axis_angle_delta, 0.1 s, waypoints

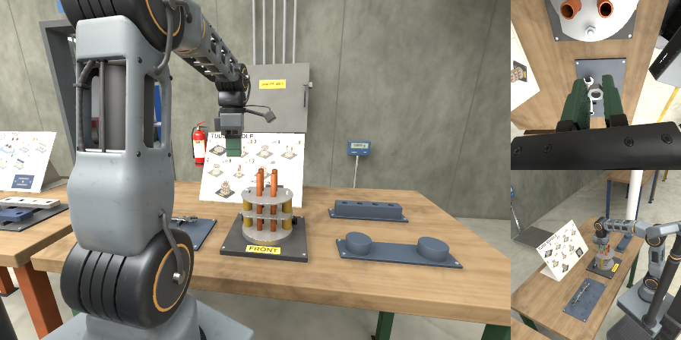R 436 109 263, -1 1 -100, -87 -50 0, 18. Base. Camera -77 -261 392, 83 49 -28, 50 -86 -1

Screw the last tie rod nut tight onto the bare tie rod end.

position: 2.4 -5.3 0.7; rotation: -0.01 -0.02 1.00 19.1; gripper: 0.0
base: 0.0 0.0 0.0
